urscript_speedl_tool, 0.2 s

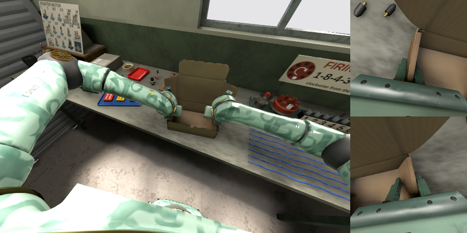R 196 466 367, 14 85 51, 97 -1 -25, 38. L -12 486 408, 12 86 49, 97 -1 -23, 14. Base. Camera 510, 0 78 62, 100 0 0

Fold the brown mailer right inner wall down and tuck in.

speedl(in_tool([-0.022, -0.001, 0.038, -0.04, 0.00, -0.01]), a=5) # right
rq_move(165) # right
speedl(in_tool([0.031, -0.006, -0.005, -0.02, 0.00, 0.04]), a=5) # left
rq_move(194) # left
set_base([0.000, 0.000, 0.00])
